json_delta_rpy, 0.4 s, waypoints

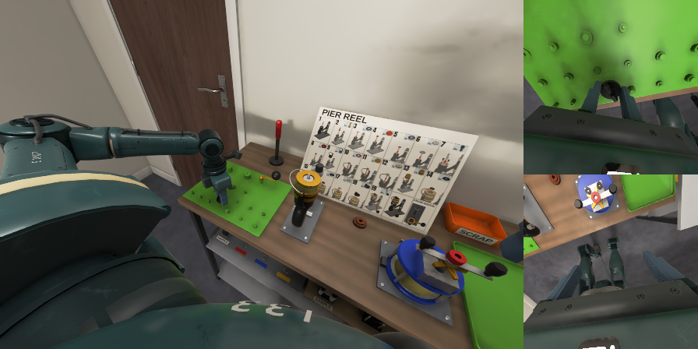R 317 -154 317, 0 0 -100, 0 -100 0, 110. L 349 410 31, 1 0 -100, -34 -94 0, 34. Base. Head 37 40. Camera 97 51 483, 61 46 -64, 60 -80 0

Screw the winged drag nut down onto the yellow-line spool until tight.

{"right": {"position": {"x": -0.1, "y": -0.1, "z": -0.2}}, "left": {"position": {"x": 14.2, "y": -54.1, "z": 75.3}, "rotation": {"roll": -0.2, "pitch": 0.3, "yaw": 25.9}, "grip": 0.01}, "base": {"forward": -0.1, "left": 0.2, "turn_left": 0.0}, "head": {"pan": -0.1, "tilt": 0.0}}
